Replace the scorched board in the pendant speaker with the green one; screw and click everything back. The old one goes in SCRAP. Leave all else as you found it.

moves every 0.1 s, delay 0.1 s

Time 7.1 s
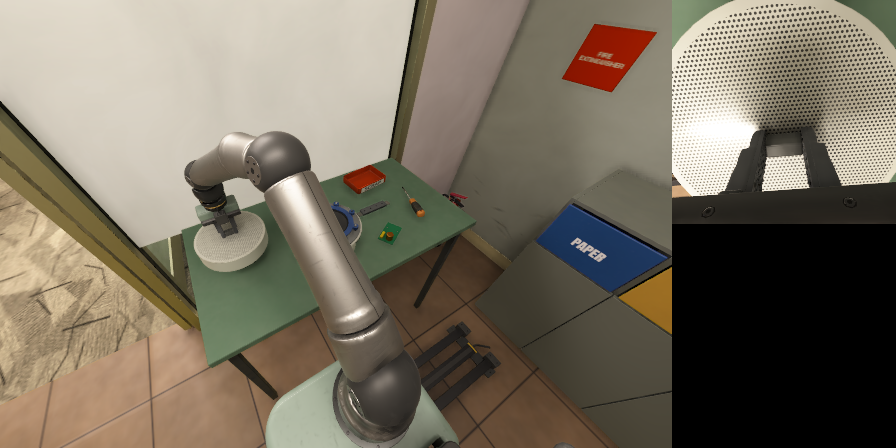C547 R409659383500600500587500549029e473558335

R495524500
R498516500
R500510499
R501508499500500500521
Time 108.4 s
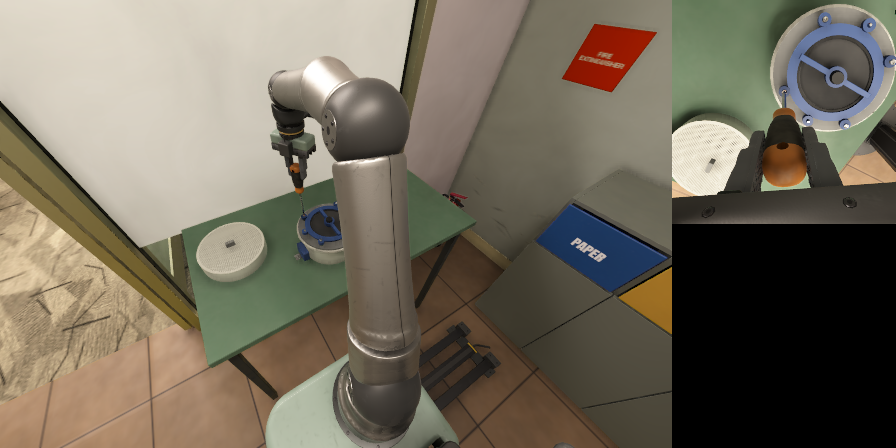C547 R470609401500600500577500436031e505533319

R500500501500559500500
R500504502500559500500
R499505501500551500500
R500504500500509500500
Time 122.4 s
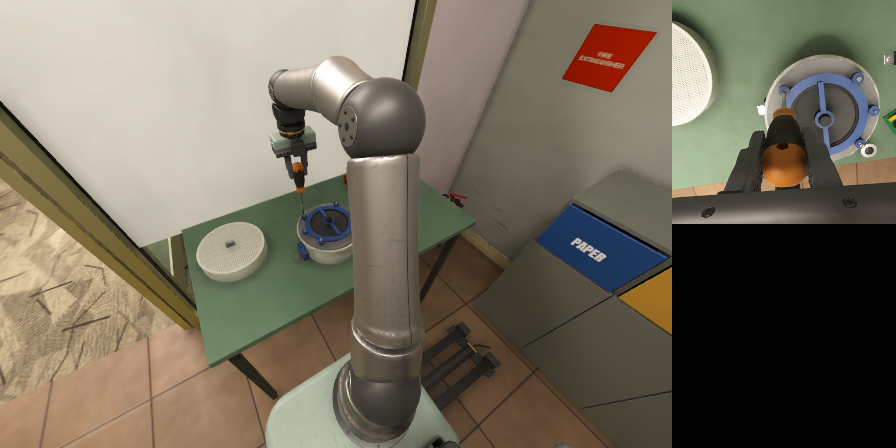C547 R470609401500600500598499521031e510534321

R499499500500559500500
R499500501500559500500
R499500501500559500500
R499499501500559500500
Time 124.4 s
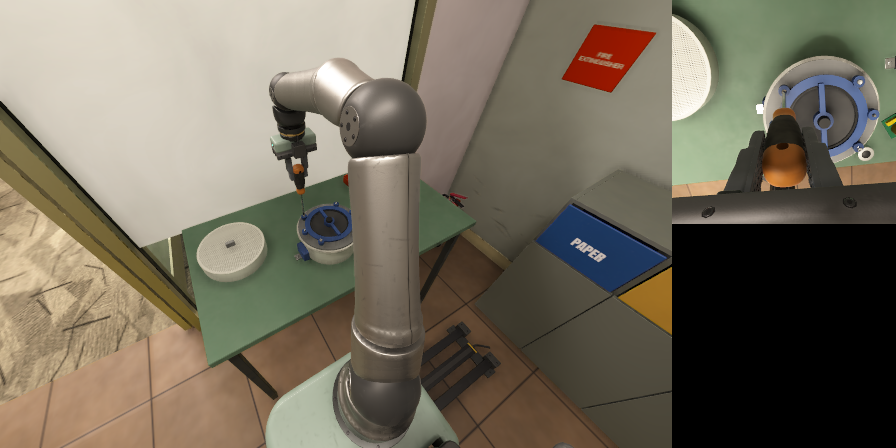C547 R471610401501600500576500565031e513535323

R501503501500440500500
R501503502500440501500
R500503502500439501500
R500503501500439500500
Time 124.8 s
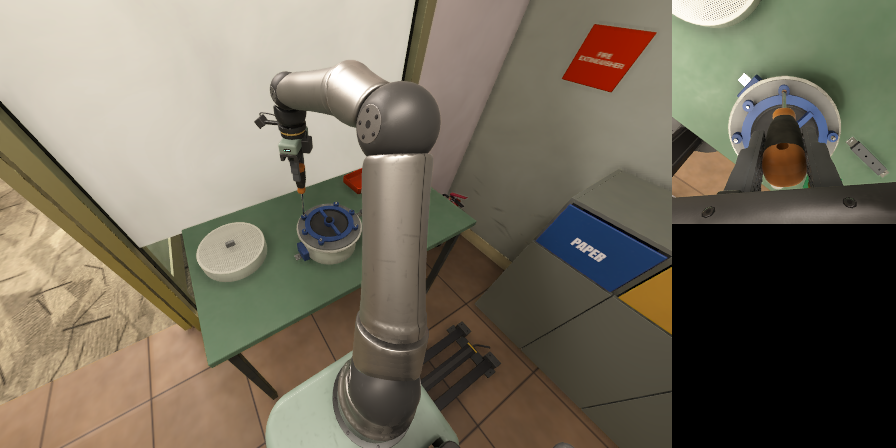C547 R471610401500600500508500600031e517536325

R499503501500439500500
R500503501500440501500e516509511
R499503502500440501500
R499503501500439500500
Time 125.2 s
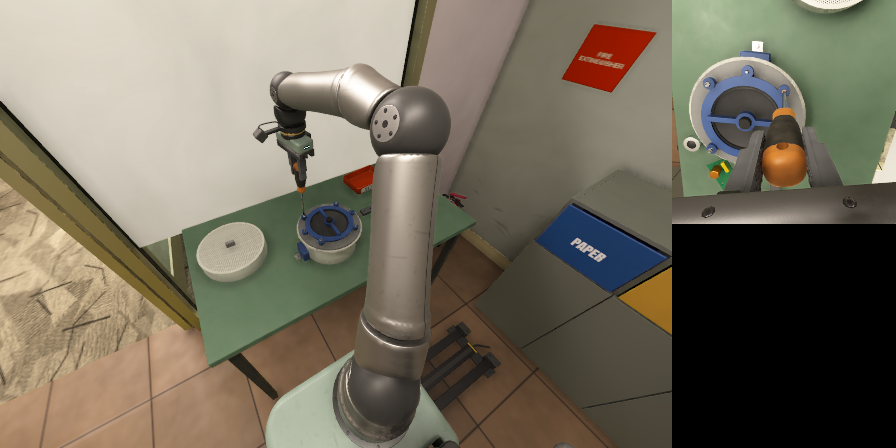C547 R471610402500600500427500569031e523539328

R499503501500443500500
R500503501500465501500
R500503501499487501500
hold
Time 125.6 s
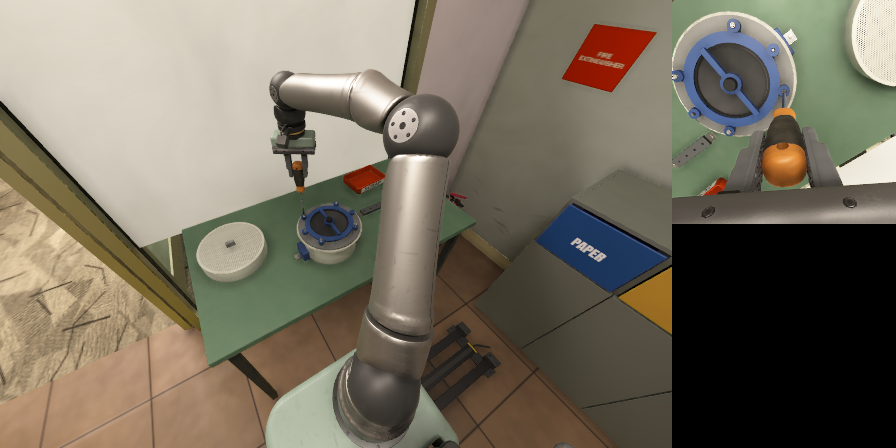C547 R471610402500600500400500501031e527542332

hold
R501496500500524501500
R501492500500549501500
R501493499500558500500e489491490
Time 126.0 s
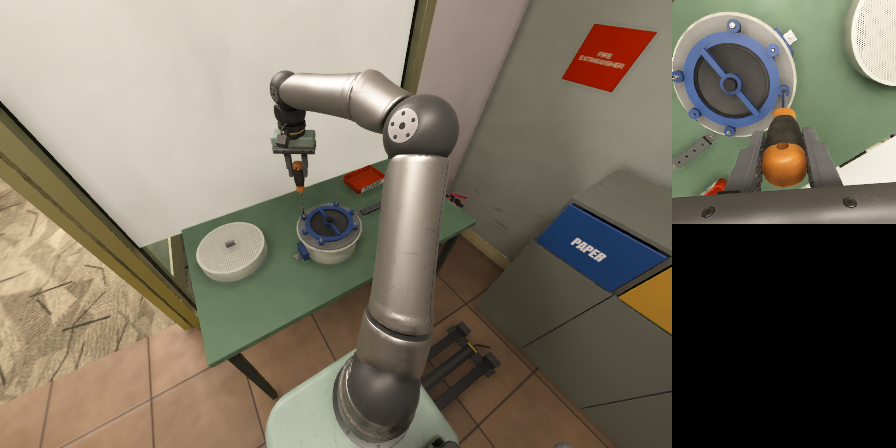C547 R471609402500600500401500514031e526541331

R501499499500558500500e490493492
R501502499500558500500
R500501498500559500500
R500501499500559500500
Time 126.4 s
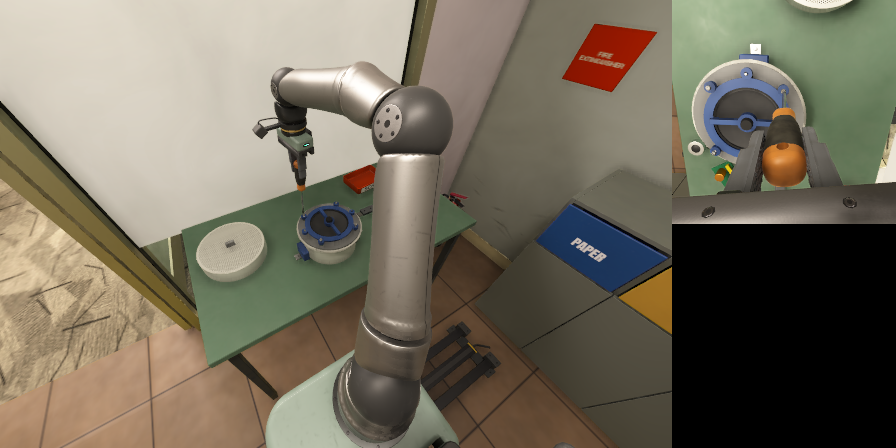C547 R471608401500600500458500591031e520537326

R500501499500559500500
R499501498500559500500
R499500499500559500500
R499500499500558500500e492498497
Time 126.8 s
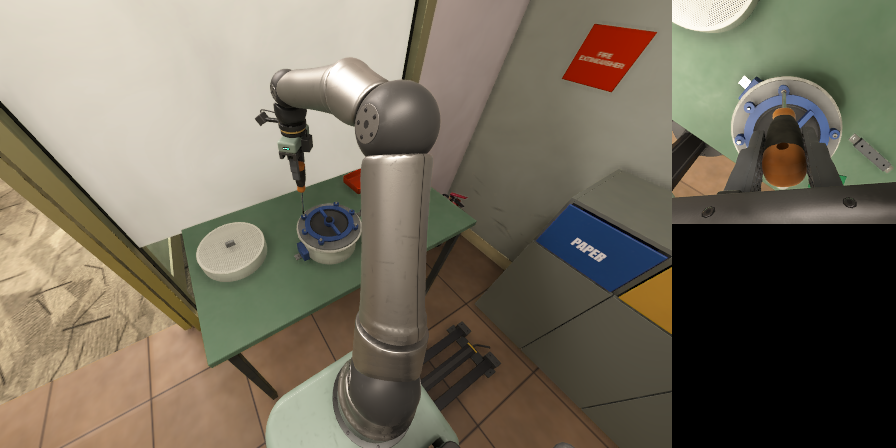C547 R471609401500600500545500589031e514535323

R499500499500559500500
R499500499500559500500
R499500500500559500500
R499499501500559501500
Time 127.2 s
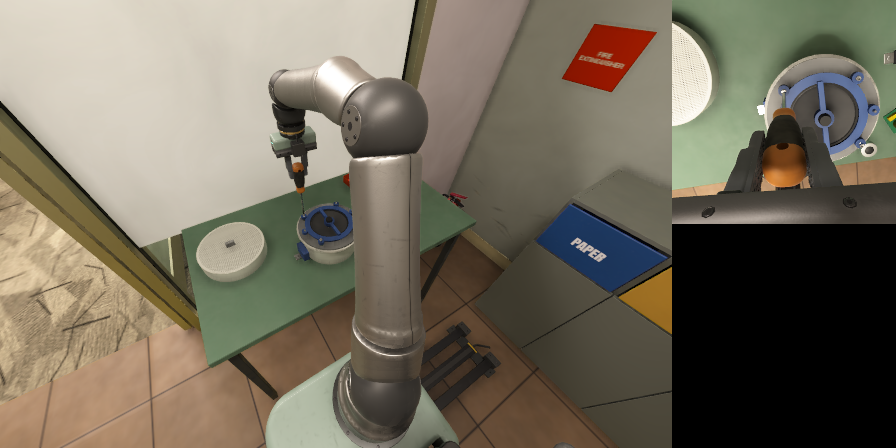C547 R471609401501600500595499532031e511534321

R499499501500559501500
R499500501500558500500
R499500501500558500500
R499499501500559500500
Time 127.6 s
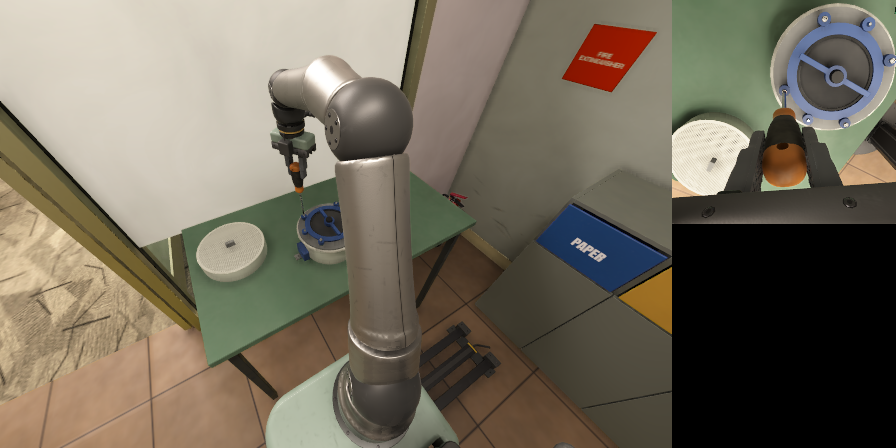C547 R470609401500600500577500437031e505534319

R500500501500559500500
R500504501500559500500e494500499
R500506501500551500500e496500500
R500504500500509500500
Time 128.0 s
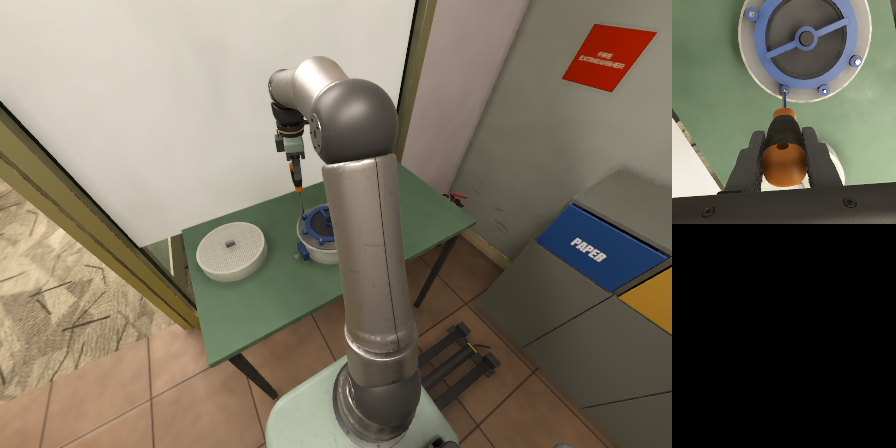C547 R470610402500600500500500400031e502534319

R499502499500465500500
R500502499500444500500
R501502499500440500500
R501502499500440500500
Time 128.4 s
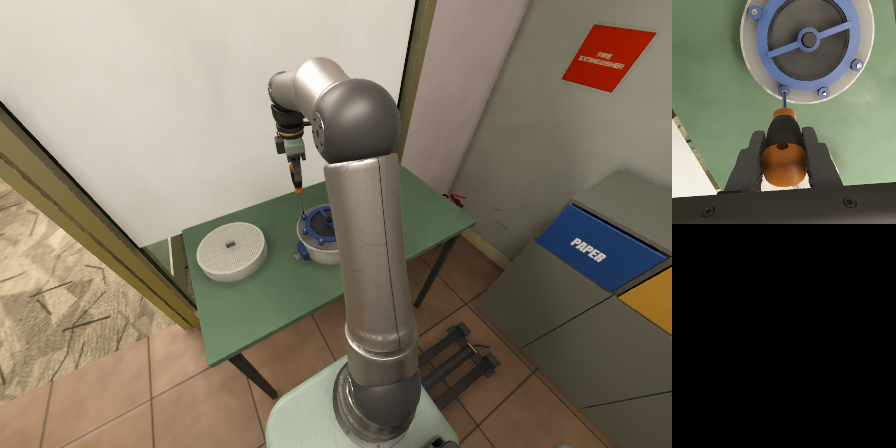C547 R470610401500600500547500412031e505534320

R501502500500439500500
R501502500500439500500
R501502500500440500500e513502505
R501502500500440500500
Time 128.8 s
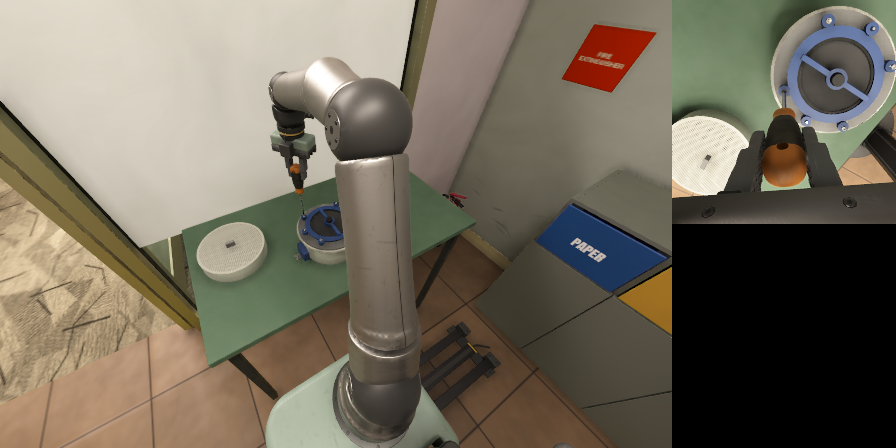C547 R470610401500600500596500470031e508534320

R501502500500439500500
R501502500501439500500
R501503501500440500500
R501503501500440500500
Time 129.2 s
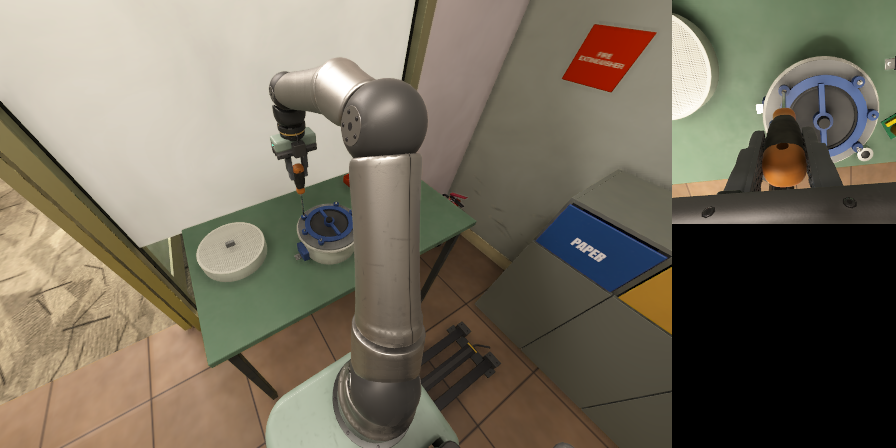C547 R471610401500600500583499556031e512534322

R501502501500439500500e515505507
R501502501500439500500
R501502502500440500500
R500502502500440500500
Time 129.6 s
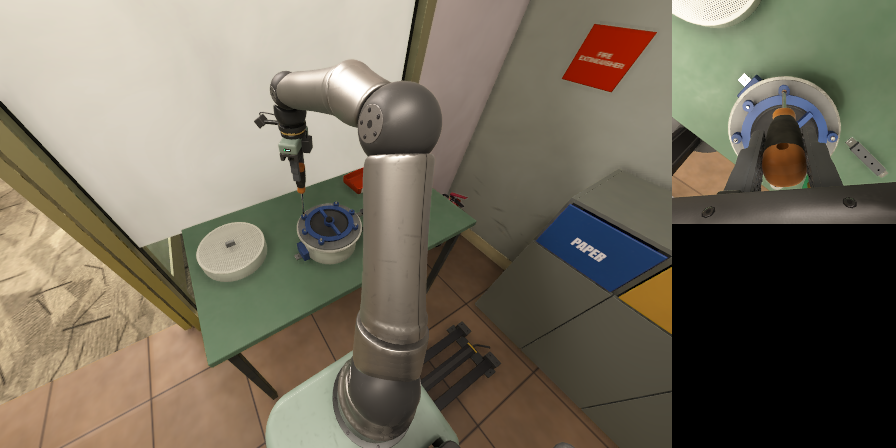C547 R471610401500600500497500600031e519537326

R500502502500439500500
R500502502500439500500
R499502501500440500500e516509511
R499502501500440500500
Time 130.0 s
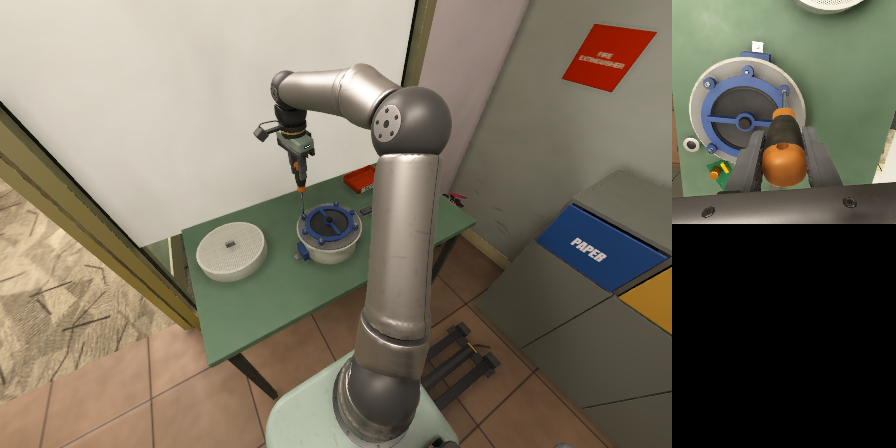C547 R471610402500600500420500560031e524540330

R499502501500444500500
R499502501500464501500
hold
hold
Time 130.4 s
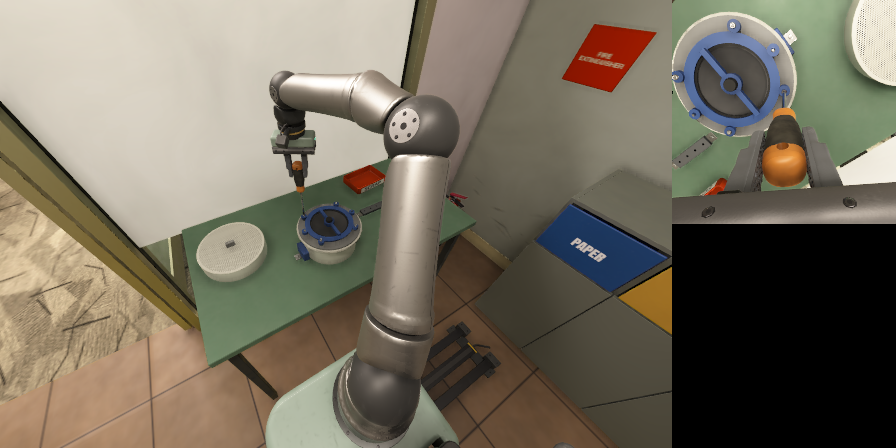C547 R471610402500600500400500500031e528543332

R500502500500499500500
hold
R500501500
R500495500
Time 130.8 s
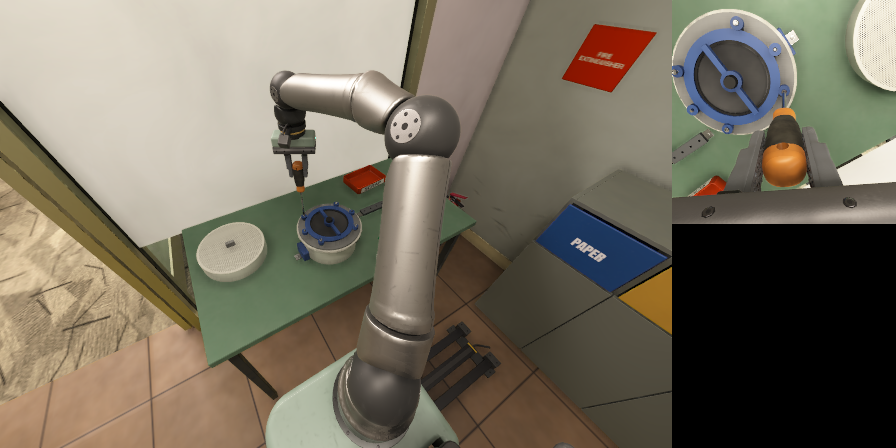C547 R471610402500600500400500500031e528543332

R500488500500503500500
R501487500500522500500
R503491501500543500500
R505495502500553500500
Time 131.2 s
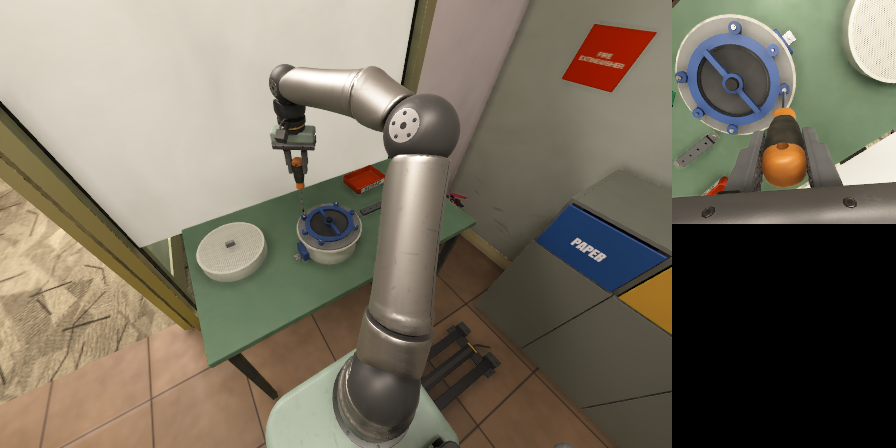C547 R471606402500600500401500514031e526541331

R507497503500554500500
R509499504500555500500e494495493
R511499505500555500500e495496494
R512499505500554500500e494496494
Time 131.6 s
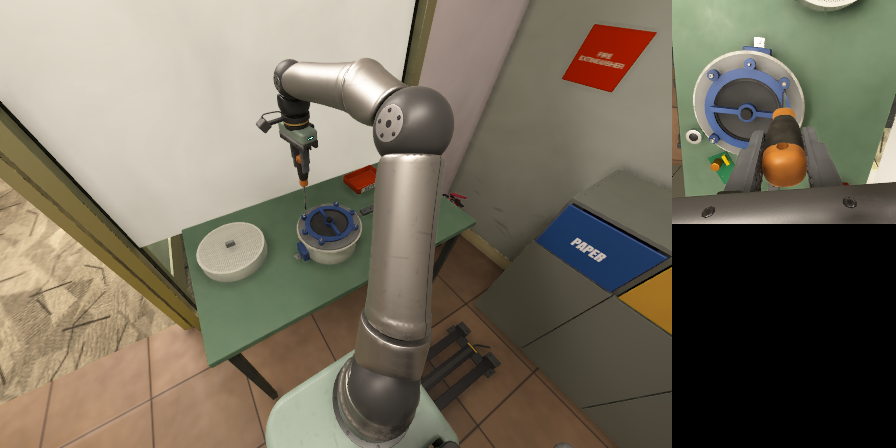C547 R474605403500600500443500582031e523538327

R512498506500554500500e494496495
R513498507500555500500e494497496
R514499507500555500500e495498498
R514500507500555500500
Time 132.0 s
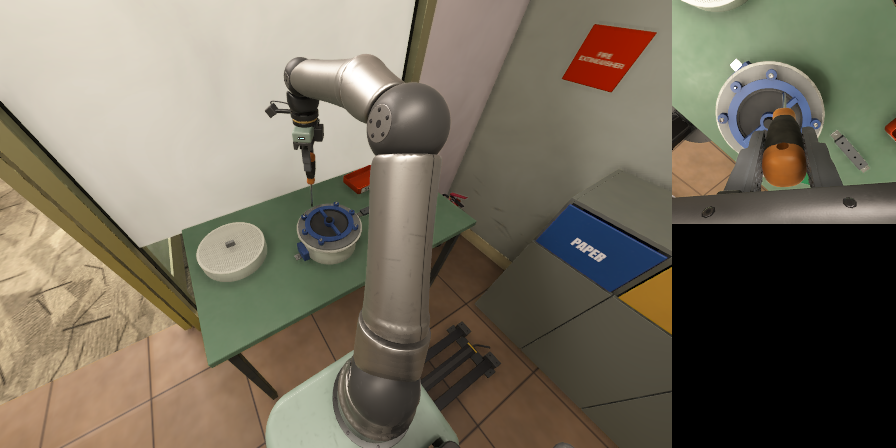C547 R480604406500600500532500595031e519536325

R515500508500555500500
R515500509500554500500
R514500509500554500500
R514500509500555500500
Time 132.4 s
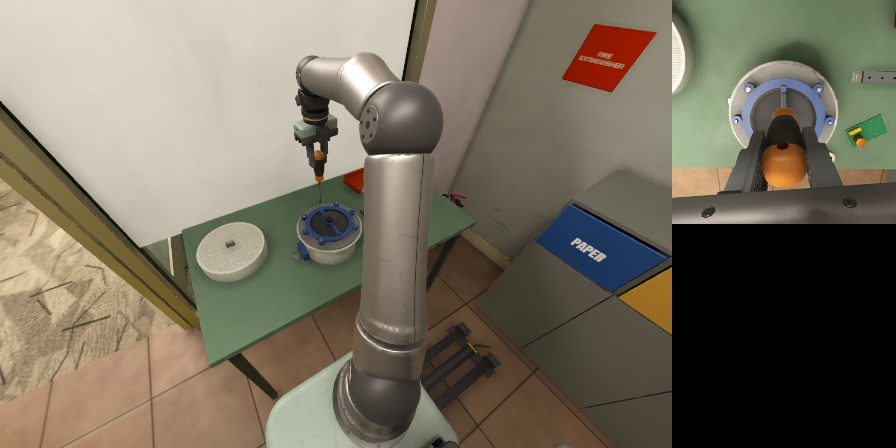C547 R486604409500600500587500549031e517536325

R514501509500555500500
R513501508500555500500
R512501508500554500500
R511502508500554500500e497503505
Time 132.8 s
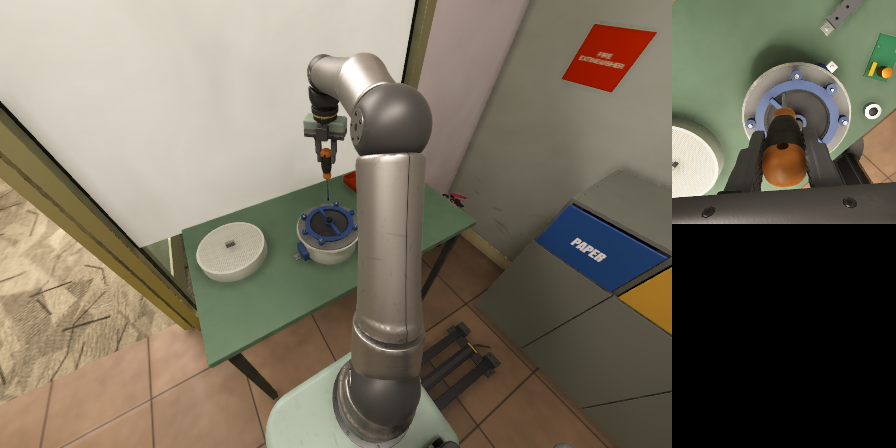C547 R493605414500600500591500459031e514537326

R510502507500554500500e498503504
R509502506500555500500
R507503505500555500500
R505503504500555500500
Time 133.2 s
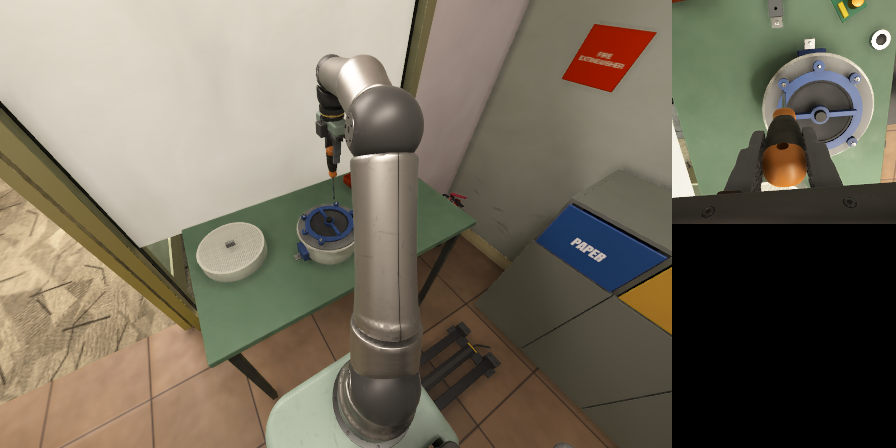C547 R496605416500600500541500409031e513538328

R503503503500555500500
R501506502501554500500
R501510501501554500500
R501507501500555500500
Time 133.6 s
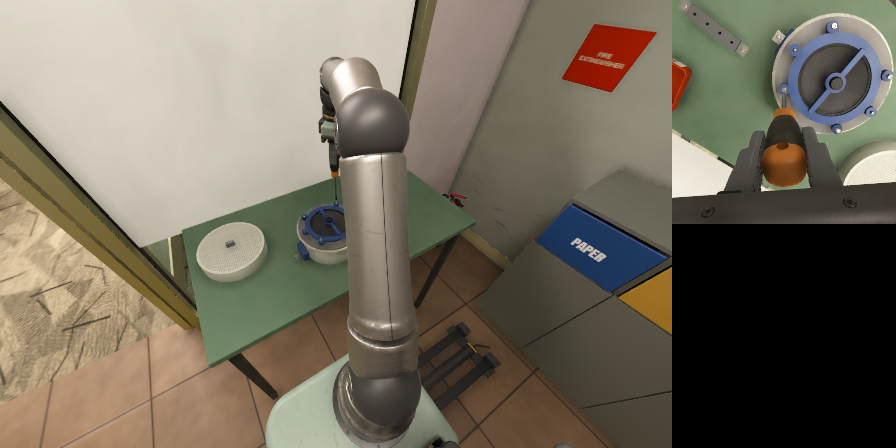C547 R498608418500600500451500413031e508539328

R501504500500551500500
R501505500500531500500
R501506500500507500500
R500504500500478500500e508501502
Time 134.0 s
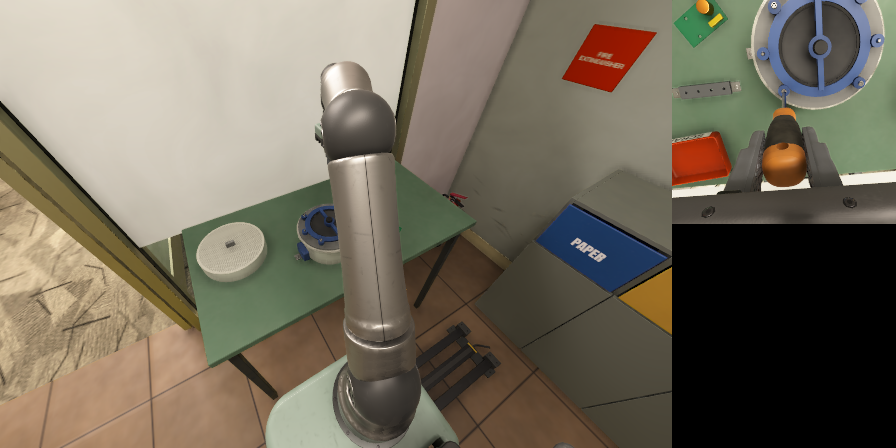C547 R498610418500600500411500454031e505539328

R499502500500455500500e512500501
R499502500500444500500
R499502500500442500500
R499502499500442500500
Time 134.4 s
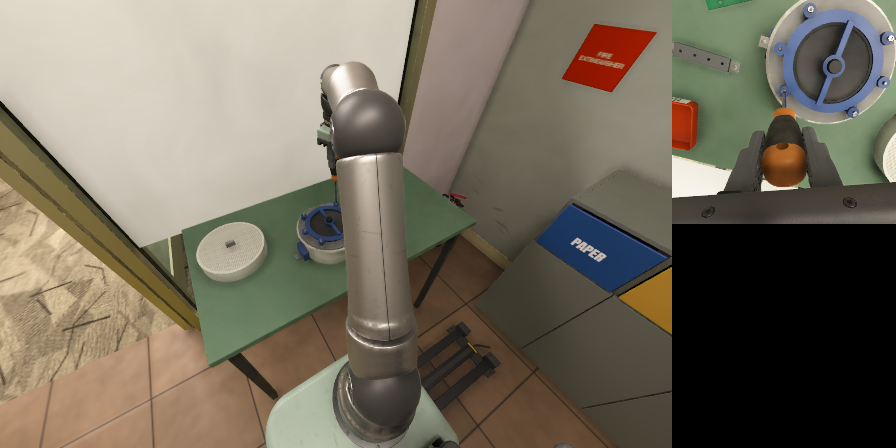C547 R498611418500600500447500415031e508539329

R500502499500442500500
R500502499500442500500
R500502499500442500500
R501502499500442500500e514500501
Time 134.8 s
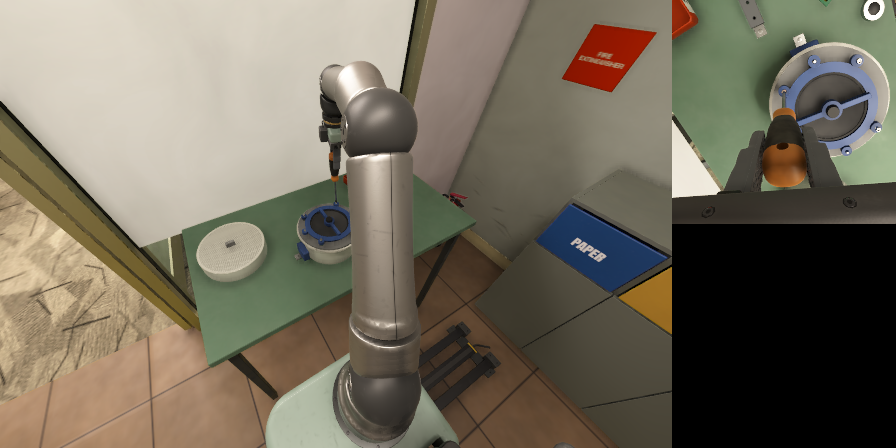C547 R498611417500600500541500409031e513539329

R501502499500442500500
R501502500500442500500
R501502500500442500500
R501502500500442500500
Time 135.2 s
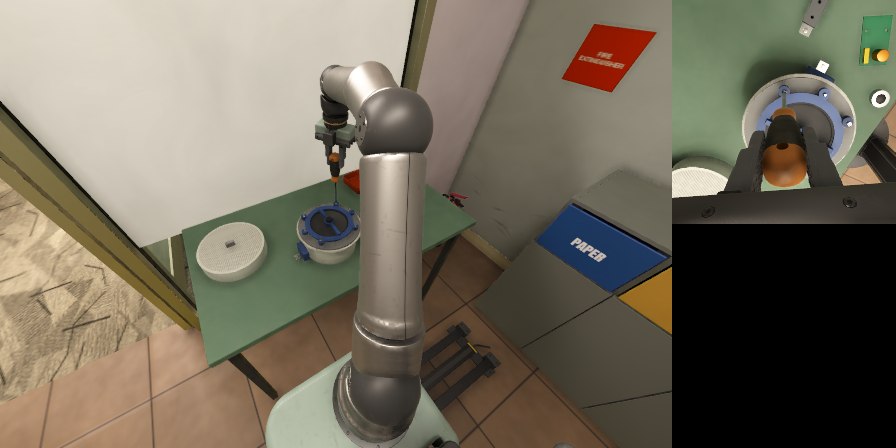C547 R498611417500600500596500471031e518539330

R501502500500442500500
R501503500500442500500e514503503
R501503501500441500500
R502503501500442500500
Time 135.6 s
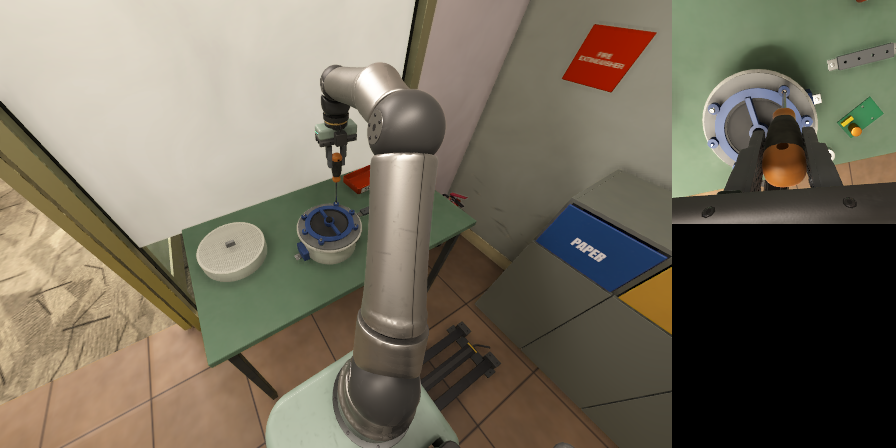C547 R499611417500600500584500554031e523540331

R501503501500442500500
R501503501500442500500
R501502501500442500500e516507505
R500503502500442500500
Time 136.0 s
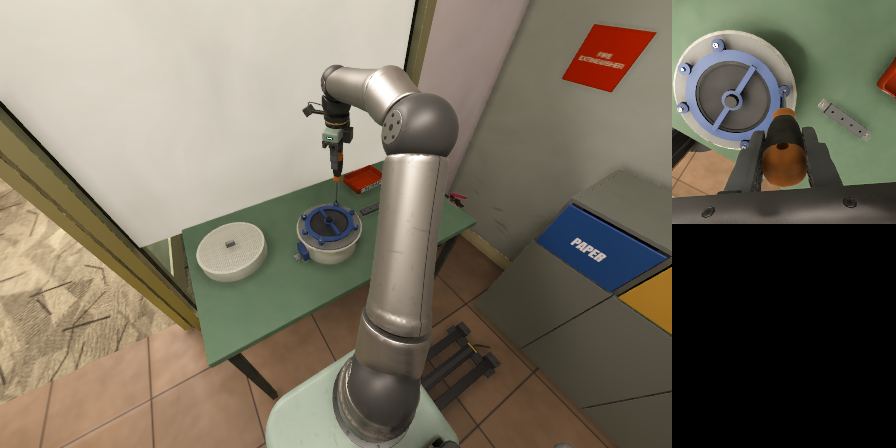C547 R499611417500600500513500599031e529542332

R500503502500442500500
R500503502500442500500
R500503501500442501500
R500503501500442501500
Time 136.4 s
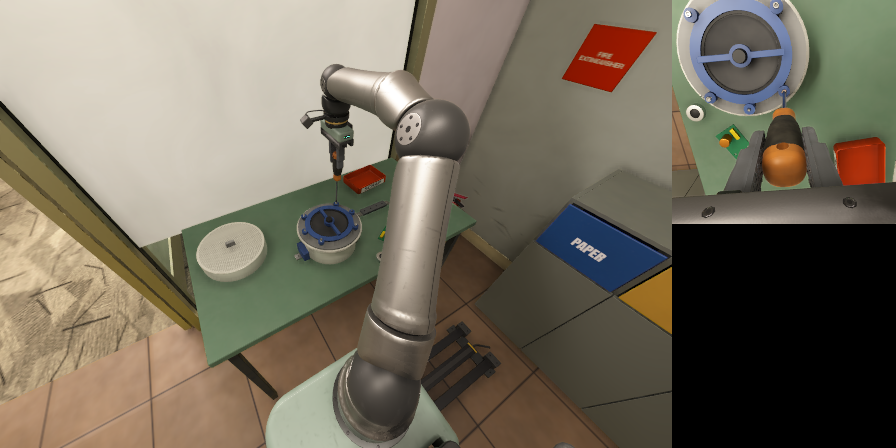C547 R499610418501600500433500574031e534545334

R499503501500446500500
R499503501500466500500
R500503501500487501500
hold
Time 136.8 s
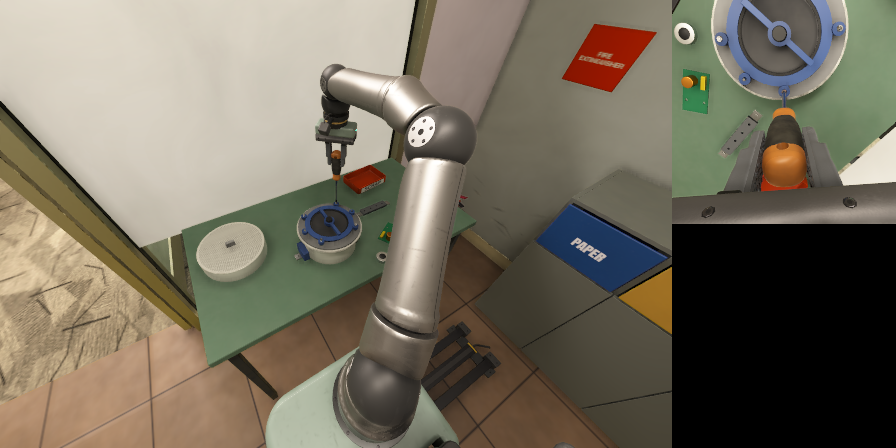C547 R499610418500600500402500522031e537547336

hold
R500497500500524500500e498498499
R501492500500549500500
R501493499500558500500
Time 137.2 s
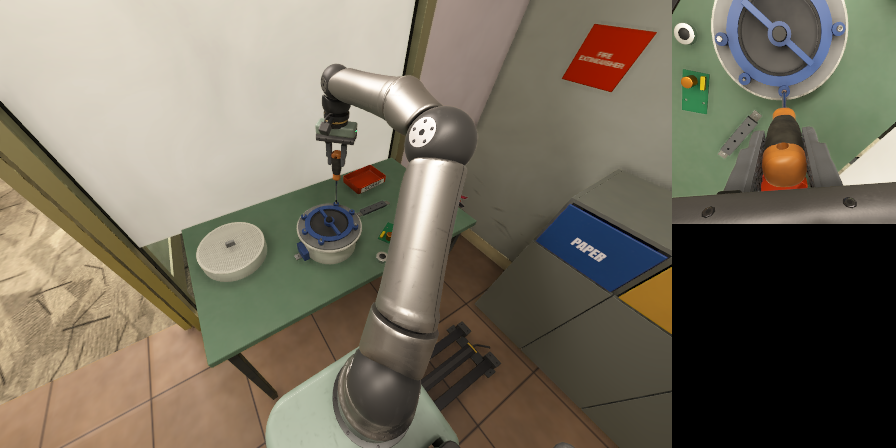C547 R499610418500600500406500535031e536547335

R500498499500559500500
R500502499500559500500
R500502498500559500500
R500501498500558500500
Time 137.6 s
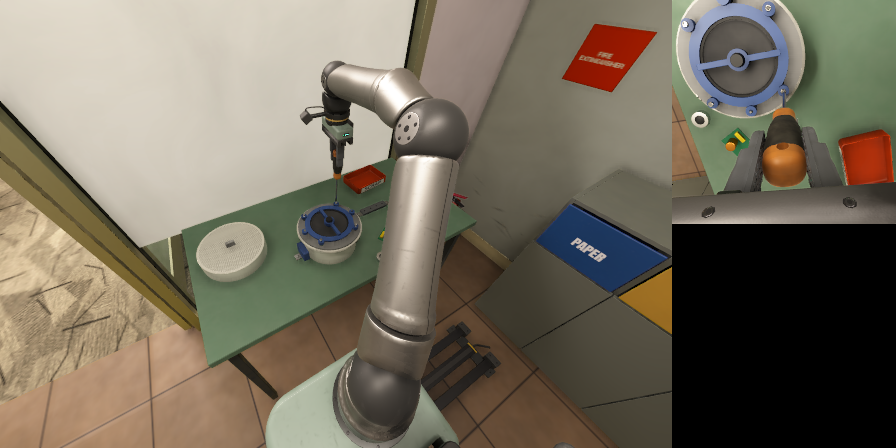C547 R499609417500600500468500595031e531543333

R500500499500559500500
R499500499500559500500e491496496
R499500499500558500500
R499501500500559500500
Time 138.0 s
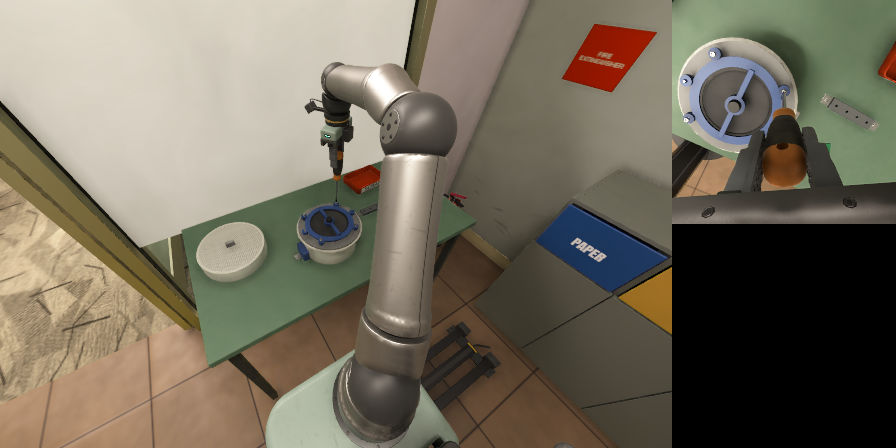C547 R499609417500600500563500577031e524540330

R498500500500559500500
R499499500500559500500
R499499500500559500500
R499500500500559500500
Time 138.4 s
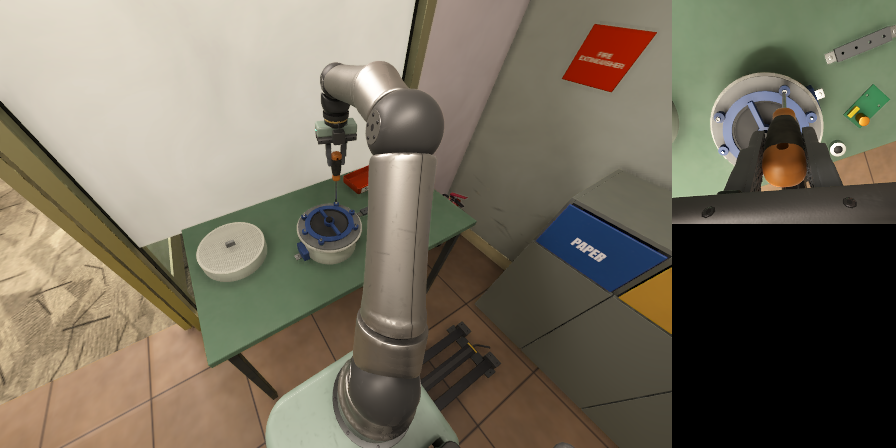C547 R498610417500600500600500499031e518539329

R499500500500558500500e492499499
R499500501500558500500
R499500502500559500500
R499500501501559500500
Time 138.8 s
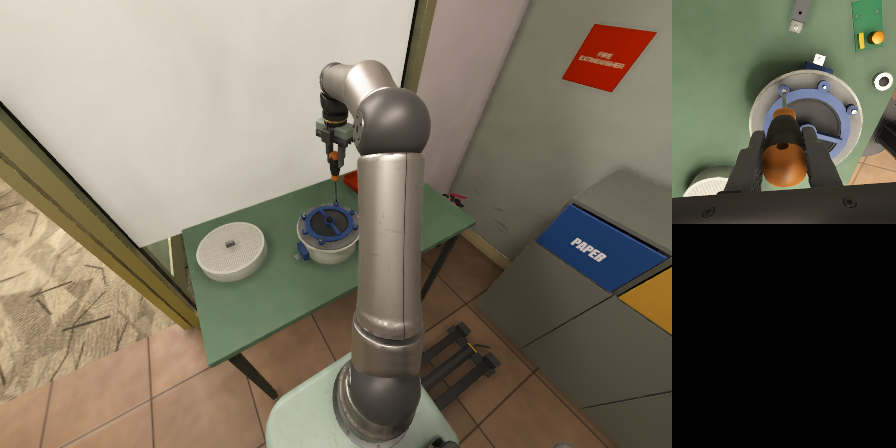C547 R498610417500600499562499421031e514539329

R500500501501559500500
R501502501500559500500
R501505502500551500500
R500504500500509500500
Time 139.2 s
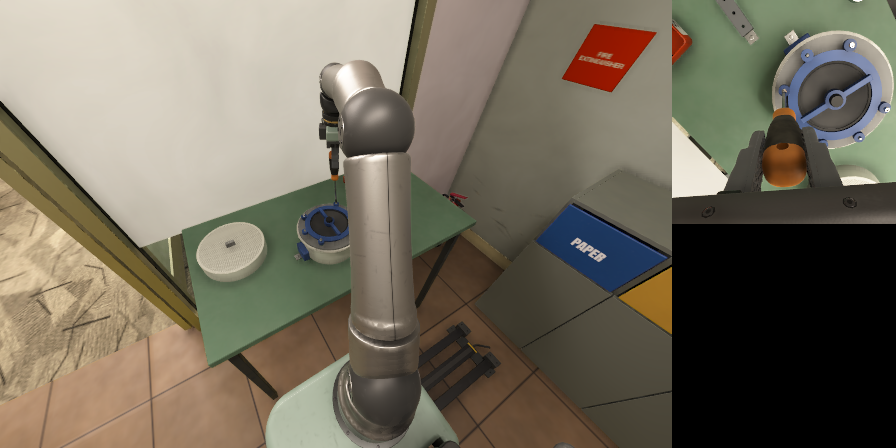C547 R498610418500600500479500402031e509539329

R500502499500465500500e510500501
R500502499500444500500
R501502499500440500500
R500502499500440500500
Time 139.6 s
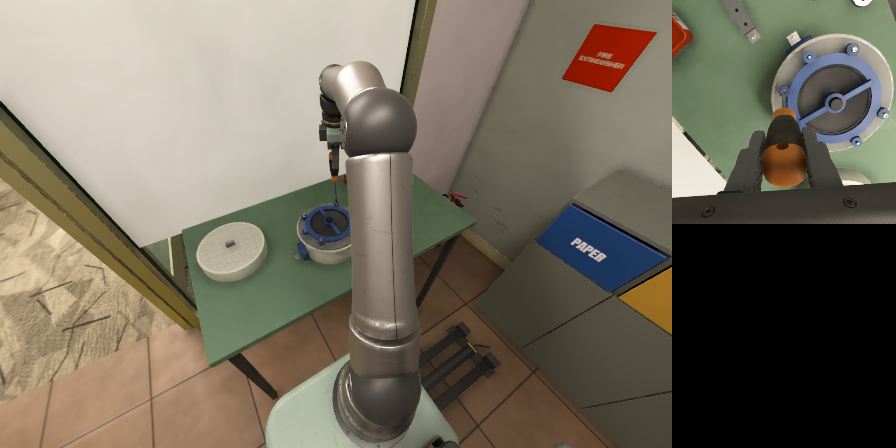C547 R498611417500600500526500404031e513539329

R500502499500440500500
R501502499500439500500
R501502499500439500500
R501502500500440500500e515502503
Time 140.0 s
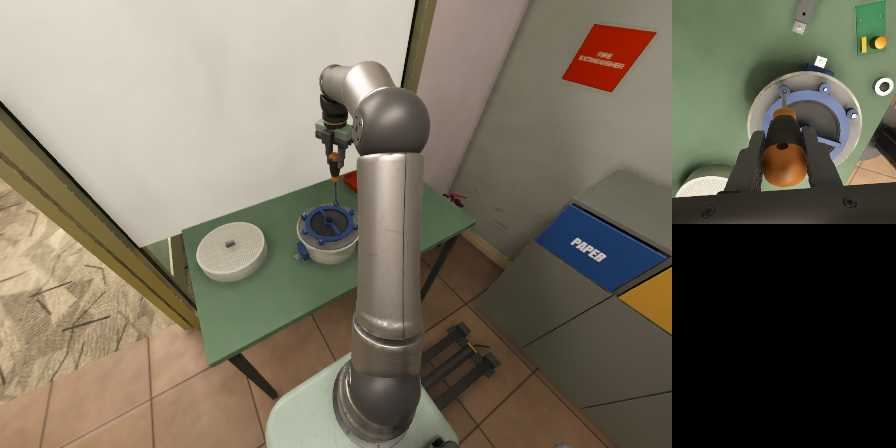C547 R498611417500600500592500460031e517539329

R501503500500439500500
R502503501500439500500
R501503501500440500500
R501503501500440500500
